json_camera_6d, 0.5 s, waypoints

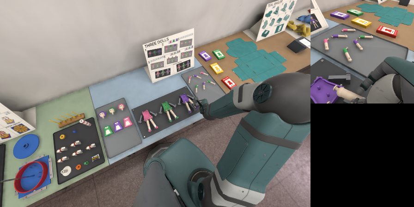R 280 2 802, -43 6 90, 81 -41 41, 3, tips 16 34 125, 16 59 125, 7 45 65. Base. Head 53 66. Camera 1601, 0 -41 -91
{"arm": {"position": [0.280, 0.002, 0.802], "rotation": [-0.398, -0.909, -0.122, 0.813, -0.411, 0.412], "gripper": 0.003, "thumb": [0.016, 0.034, 0.125], "index": [0.016, 0.059, 0.125], "middle": [0.007, 0.045, 0.065]}, "base": [0.000, 0.000, 0.000], "head": [0.930, 1.151]}

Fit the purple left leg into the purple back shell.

{"arm": {"position": [0.281, 0.007, 0.813], "rotation": [-0.398, -0.909, -0.120, 0.814, -0.411, 0.411], "gripper": 0.000, "thumb": [0.017, 0.040, 0.123], "index": [0.017, 0.053, 0.124], "middle": [0.007, 0.045, 0.064]}, "base": [0.000, 0.000, 0.001], "head": [0.929, 1.150]}
